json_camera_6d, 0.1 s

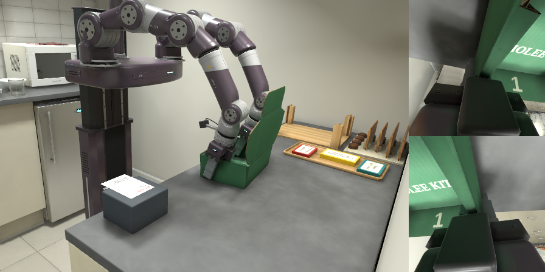R 21 116 983, -30 83 48, -49 29 -82, 26. L 130 57 1172, -37 81 45, -48 25 -84, 13. Base. Camera 443, 5 -95 -31
{"right": {"position": [0.021, 0.116, 0.983], "rotation": [0.816, 0.483, -0.317, -0.492, 0.292, -0.821], "gripper": 0.026}, "left": {"position": [0.130, 0.057, 1.172], "rotation": [0.791, 0.533, -0.300, -0.485, 0.248, -0.839], "gripper": 0.013}, "base": [0.000, 0.000, 0.000]}

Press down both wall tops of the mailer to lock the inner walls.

{"right": {"position": [0.020, 0.116, 0.979], "rotation": [0.799, 0.524, -0.294, -0.494, 0.293, -0.819], "gripper": 0.013}, "left": {"position": [0.130, 0.057, 1.173], "rotation": [0.789, 0.534, -0.302, -0.489, 0.249, -0.836], "gripper": 0.007}, "base": [0.000, 0.000, 0.000]}
